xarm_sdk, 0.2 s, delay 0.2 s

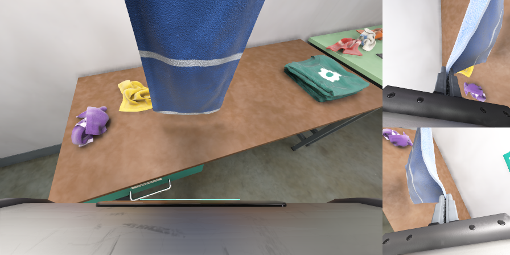R 438 -154 1374, 59 50 -64, 74 -1 67, 3. L 441 107 1375, 67 0 -74, -74 1 -67, 3. Base. Head 0 58. Camera 108 0 1339, 53 0 -85, 0 -100 0
right.set_servo_cartesian([437.6, -153.7, 1373.7, 133.4, -21.8, 110.8])
right.set_gripper_position(22)
left.set_servo_cartesian([440.7, 106.8, 1375.3, -138.0, 0.2, -90.5])
left.set_gripper_position(21)
base.move(0.0, 0.0, 0.0)
head.move(0.0, 57.9)

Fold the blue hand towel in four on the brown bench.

right.set_servo_cartesian([438.9, -153.8, 1373.3, 133.4, -21.9, 110.7])
right.set_gripper_position(5)
left.set_servo_cartesian([441.8, 106.8, 1375.1, -138.0, 0.2, -90.7])
left.set_gripper_position(0)
base.move(-2.5, -0.7, 2.0)
head.move(-0.1, 57.9)
